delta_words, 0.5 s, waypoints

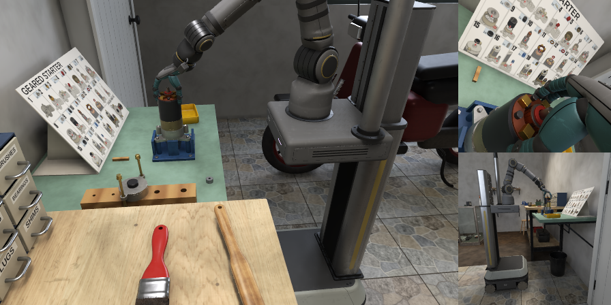R -178 376 904, 0 100 0, -91 0 41, 60, tips 13 4 105, 21 77 105, 5 77 105. Base. Camera 1379, 0 53 85, 100 0 0

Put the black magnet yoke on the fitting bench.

R up 39 away 1 tipaway 0 close 15t503537492i498481499m500482497 B500500500
